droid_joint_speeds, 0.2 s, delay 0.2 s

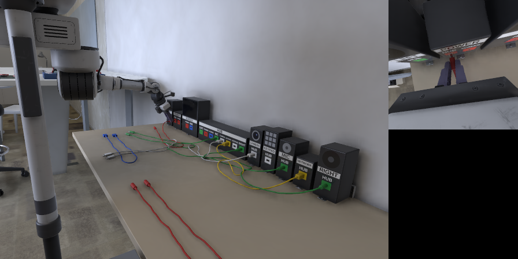R joints -80 87 97 71 -96 -52 12, 797 443 55, 52 1 -86, 0 -100 0, 11. Torso joints 612. Base. Camera 120 -846 380, 53 81 -25, 84 -54 4

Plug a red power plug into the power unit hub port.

[0.08, -0.01, -0.02, -0.11, -0.01, -0.02, 0.03, 1.00, 0.000, -0.002, 0.000, 0.00]
